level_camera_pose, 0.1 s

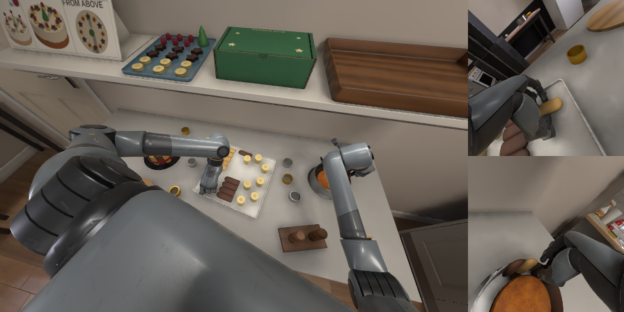R 486 590 316, 3 100 2, 98 -4 21, 14, tips 17 31 124, 25 62 125, 6 61 124, -13 41 63. L -108 657 279, 0 100 0, 30 0 96, 13, tips 17 -24 107, 26 -65 109, 6 -44 74, -13 -41 66. Base. Head 30 56. Camera 660, 0 83 56, 100 0 0
R622647329503600502598496521014t500500500i500500500m500500500r500500500 L473664320500600500530500596013t500500500i500500500m500500500r500500500 B500500500 E500500

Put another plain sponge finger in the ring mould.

R622643329503600503598496521029t500493500i501507500m500508501r500499503 L473664320500600500530500596010t500497500i500502499m500500497r500500497
